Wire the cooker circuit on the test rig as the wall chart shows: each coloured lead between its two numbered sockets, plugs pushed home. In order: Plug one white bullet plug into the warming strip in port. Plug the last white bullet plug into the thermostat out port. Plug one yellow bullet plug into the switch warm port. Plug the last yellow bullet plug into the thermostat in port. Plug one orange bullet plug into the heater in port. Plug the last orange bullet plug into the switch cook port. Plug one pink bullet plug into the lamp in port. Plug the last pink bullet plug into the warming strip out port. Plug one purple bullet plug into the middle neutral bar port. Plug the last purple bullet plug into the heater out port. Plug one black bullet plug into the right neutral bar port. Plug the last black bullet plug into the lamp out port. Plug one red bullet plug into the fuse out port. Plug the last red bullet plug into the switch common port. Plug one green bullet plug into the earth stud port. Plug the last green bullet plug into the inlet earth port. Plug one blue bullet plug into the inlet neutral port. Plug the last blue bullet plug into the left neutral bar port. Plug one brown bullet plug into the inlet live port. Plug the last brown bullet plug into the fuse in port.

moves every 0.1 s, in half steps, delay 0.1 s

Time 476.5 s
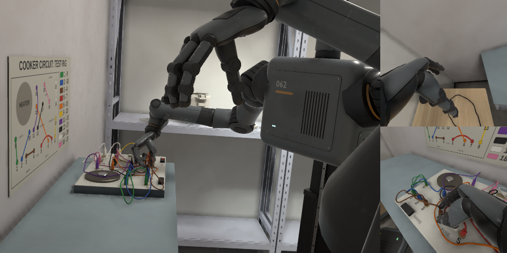C511 R472606606534581452410513459007t517530624i525563624m506544575r487541567e557555607 L510517395500600501584500554096t517513622i529394623m506393625r482393621e606512376

Rr500499500
hold
Rt500503500i500499501
Rt500505500i500497501
Rt500505500i500496500
Rt499505500i499493500r500501500
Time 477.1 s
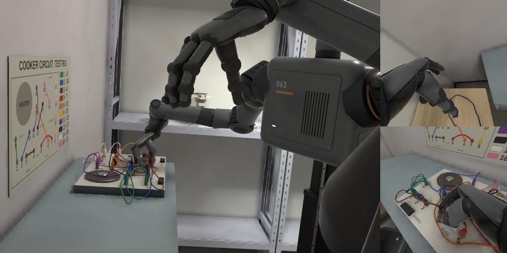C511 R472606606534581452410513459004t517532624i525562625m506544575r487540567e557555607 L510517395500600501584500554096t517513622i529394623m506393625r482393621e606512376

Rt499500500i500494500
Rt500502499i500498499
R500500500t501513497i499489496m500500499r500500499
Rt502522493i498481492m500500497r500500497
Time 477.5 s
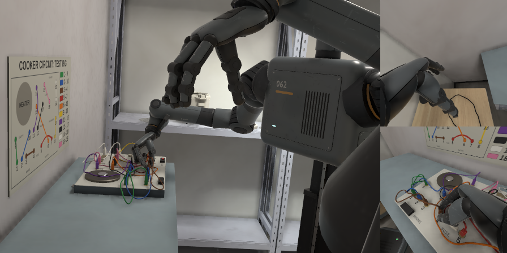C511 R472606606534581452410513459001t516533624i524557626m506544575r487541567e557555607 L510517395500600501584500554096t517513622i529394623m506393625r482393621e606512376

Rt503526490i498476488
Rt504525490i498476488m500500497r500500497
Rm500500497r500500497
Rm500500497r500500497
